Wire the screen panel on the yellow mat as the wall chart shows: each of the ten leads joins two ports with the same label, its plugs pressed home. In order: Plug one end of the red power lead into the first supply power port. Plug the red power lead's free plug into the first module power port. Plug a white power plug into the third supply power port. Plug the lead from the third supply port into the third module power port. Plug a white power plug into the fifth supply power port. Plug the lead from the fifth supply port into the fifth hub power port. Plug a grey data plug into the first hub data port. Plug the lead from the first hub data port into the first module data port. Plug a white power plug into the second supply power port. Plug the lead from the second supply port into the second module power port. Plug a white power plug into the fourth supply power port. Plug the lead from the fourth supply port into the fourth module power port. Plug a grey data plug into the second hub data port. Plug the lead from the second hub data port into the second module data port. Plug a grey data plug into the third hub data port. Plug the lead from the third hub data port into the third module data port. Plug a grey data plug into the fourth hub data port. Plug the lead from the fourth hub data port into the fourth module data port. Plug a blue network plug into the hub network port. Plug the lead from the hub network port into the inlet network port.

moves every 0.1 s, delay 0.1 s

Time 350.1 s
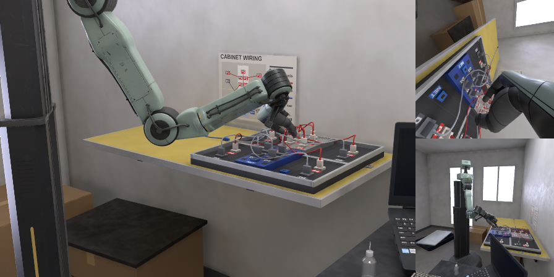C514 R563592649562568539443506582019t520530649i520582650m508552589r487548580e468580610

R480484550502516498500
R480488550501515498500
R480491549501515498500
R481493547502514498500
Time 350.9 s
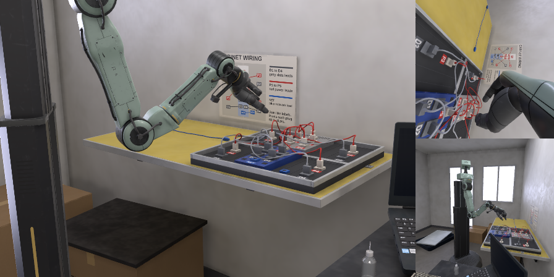C514 R548582687576564509484505599019t520530649i520582650m508552589r487548580e446587625

R483500545501513498500
R483501546500513498500
R482502548500514498500
R481502550501515497500
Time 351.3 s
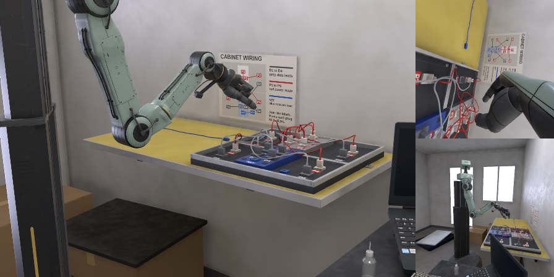C514 R540582708578562491508505600019t520530649i520582650m508552589r487548580e444586633

R481502552501515497500
R481504552501515498500
R481505552501515498500
R481506550500515498500
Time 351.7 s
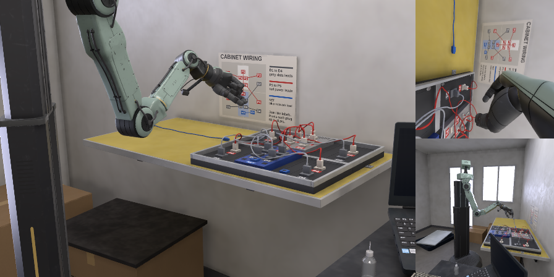C514 R531583730575560473532503595019t520530649i520582650m508552589r487548580e444582649

R483507545500513499500
R485507541501512499500
R487507535501510499500
R489507530501508499500
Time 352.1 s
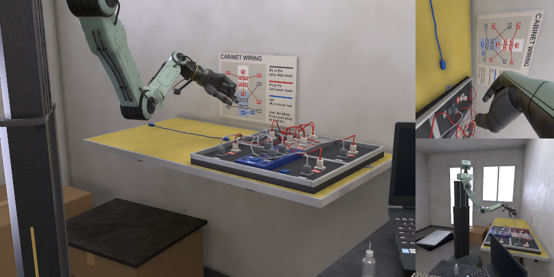C514 R524586747570558458550503587019t520530649i520582650m508552589r487548580e444572669

R490508527501508499500
R491508527501507500500
R491508525501505500500
R492507523500503500500
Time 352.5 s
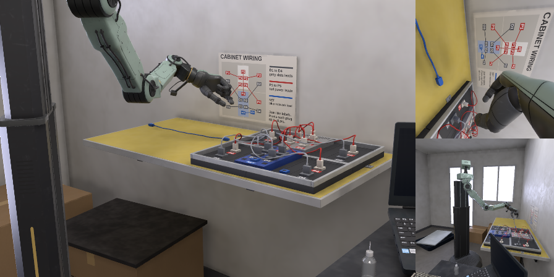C514 R519589760564557449562501579019t520530649i520582650m508552589r487548580e443560683

R492507521500502500500
R493508518501502500500
R496511513
R499508507
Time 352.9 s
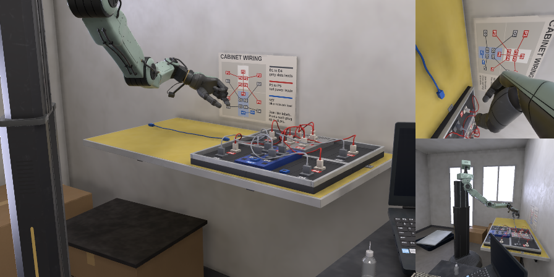C514 R515593771561557445567500575019t520530649i520582650m508552589r487548580e443548695

R500505502
hold
hold
hold
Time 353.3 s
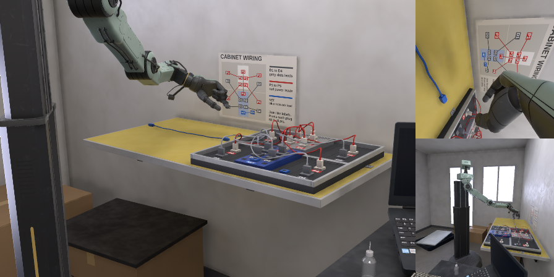C514 R515596773561557445567500575019t520530649i520582650m508552589r487548580e443544697

hold
R500503500
R500509500e500508501
R500516500e500517500
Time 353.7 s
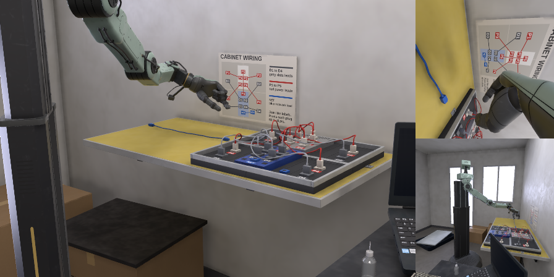C514 R515597773561557446566500575019t520530649i520582650m508552589r487548580e443544697

R500523500e500520501
R501525500e501517502
R500521500e500518501
R500518500e500519500
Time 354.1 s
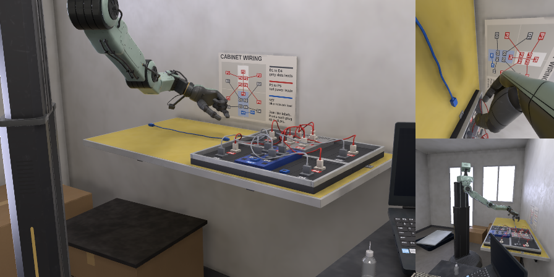C514 R515607773561557445566500575019t520530649i520582650m508552589r487548580e443552697

R500518500e500519500
R500519500e500519500
R500518500e500520500
R500519500e500520500
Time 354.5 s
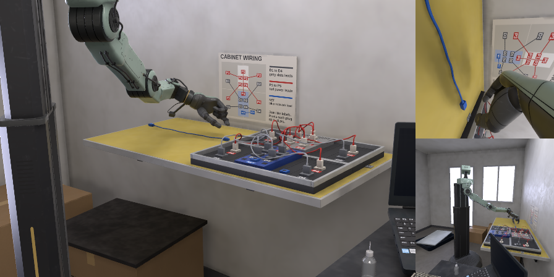C514 R515615773561557446566500575019t520530649i520582650m508552589r487548580e443560697

R500516500e500521499
R500509500e500519498
hold
hold
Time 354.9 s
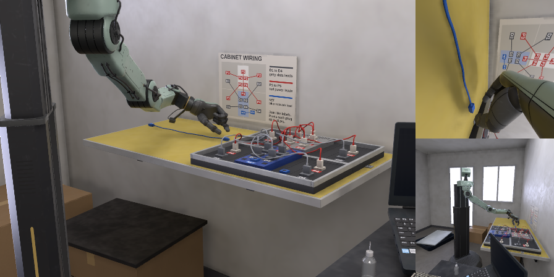C514 R515621773561557446566500575019t520530649i520582650m508552589r487548580e443569697

hold
R500500499
hold
R501501498t499503500i500497500
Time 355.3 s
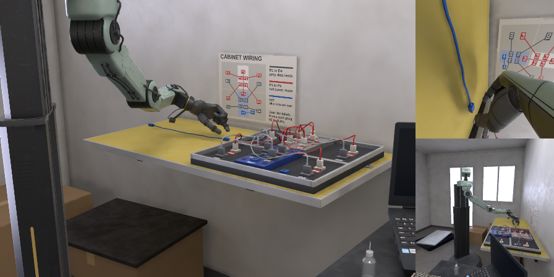C514 R515621773561557446566500575019t520530649i520582650m508552589r487548580e443570697

R504503495t500503500
R505508493500499500500t501515496i502485496m500500498r500500498
R504514494t500501500i500499500m499500500r500501500
R502515497500499500500t500505499i501495499r500500499
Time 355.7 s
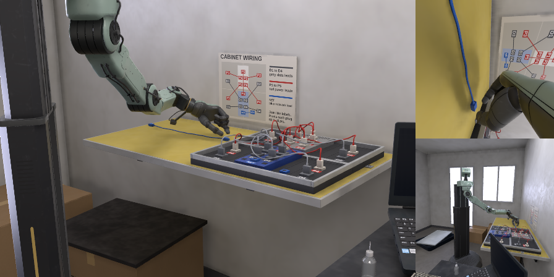C514 R516623771562557446566500575010t520535648i521577649m508552589r487548579e444572695

R501512499500499500500t501514496i502487496m500500497r500500498
R500509500t500497501i500503501m500500501r500500501
R500506500i498508502
Rt500492503i498510503r500500502
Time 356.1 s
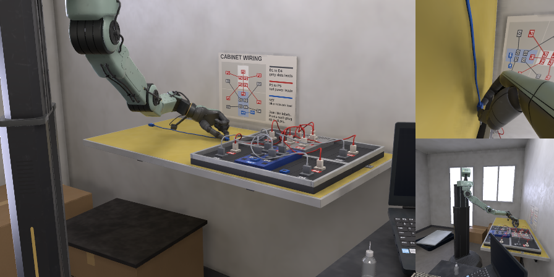C514 R517627771562557447565500576002t519541647i522571648m508552587r487548578e444572695

R501502500t500496501i499505501
Rt500499500i499504501
hold
Rt500501500i499504501
Rt500505500i500499501
Rt500506500i500496500
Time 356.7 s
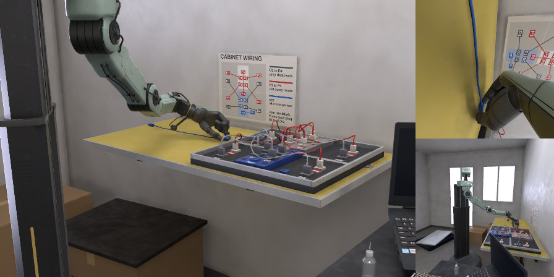C514 R517628770562557447565500576012t519534649i521577650m508552590r487549580e444572695

Ri501495500
Rt500505500i501493500
Rt500504500
Rt500505500i501492499
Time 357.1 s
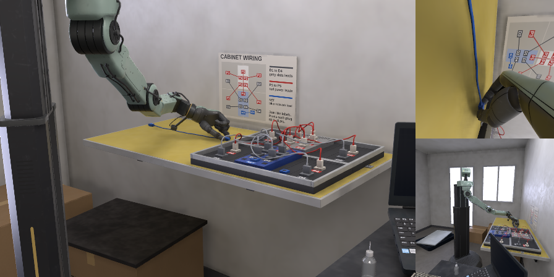C514 R517628771563557447565499576004t519540649i521574651m508552590r487549580e444572695

Rt500500499i501490499
Rt501506498i502489497m500500499r500500499
R500503498t501513496i503483494m500499496r500500496
Rt502519494i504479492
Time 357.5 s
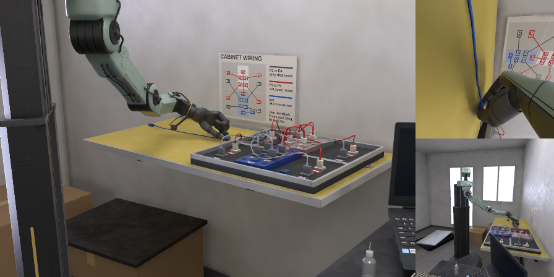C514 R517628771563557447565499576001t519541648i521571652m508552589r487549579e444572695

R499500498m500500496r500500496
R499494498i504479492m500500496r500500497
R501486496m500500496r500500497
R504478493t502512497i502485495m500500496r500501497
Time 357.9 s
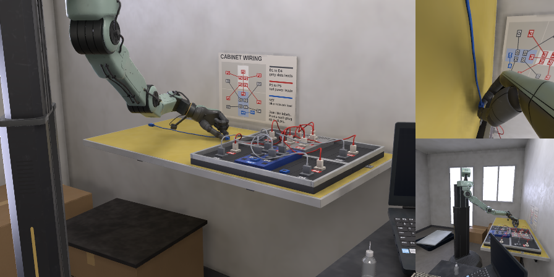C514 R517626770562557447565500576000t519543648i522570651m508552584r487549574e444573694

R507476486502502500500t502510497i501487496m501500496r500501497
R510479477505504500500t502513496i501486495m501500496r500501497
R513482472507506500500t503516495i502483494m500500496r500501497
R516483469509508500500t503518494i503482493m500501497r500501497
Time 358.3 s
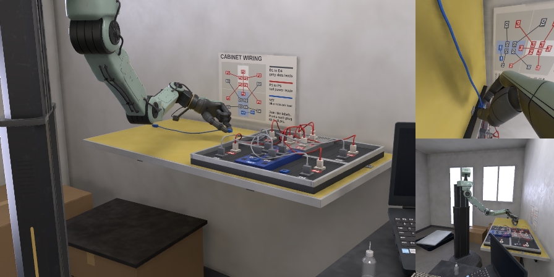C514 R520617763560561448568496574000t519542649i521570651m509552579r486550570e444582687

R516484467512509501500t503519494i503481493r500501498
R517486464514511501500m500502499r500501499
R517487464514511501500m500501499
R517487465514511501500
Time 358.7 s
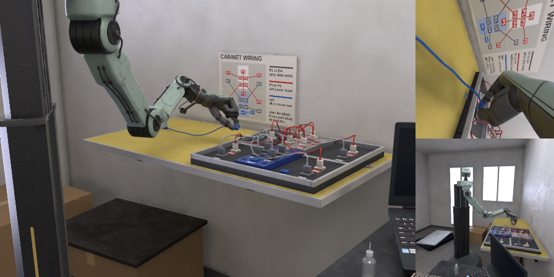C514 R527611748552572453577484561001t519542649i521570651m508554576r486551568e447591676

R517488465514512500500
R517488464514512500500
R517488464514511501500
R517488464514511501500
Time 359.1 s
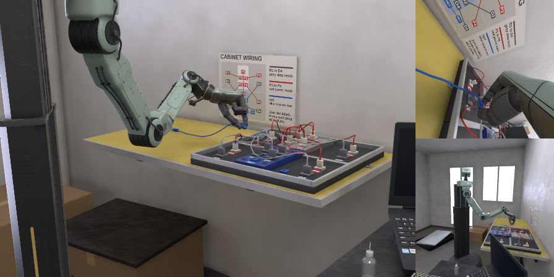C514 R534606733544582463586473543001t519542649i521570651m508554576r486551568e449597667

R517489464513511501500
R516489464513511501500t504518494i503482494
R516489464514511501500
R517489463514511501500
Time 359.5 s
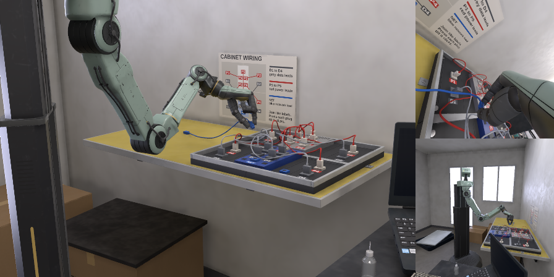C514 R541601718537590476592468521001t519542649i521570651m508554576r486551568e452600659

R516490463514511501500
R515490463514511500500
R514491462514511500500t503517495i503483494
R514491462514511501500t503515495i503485495
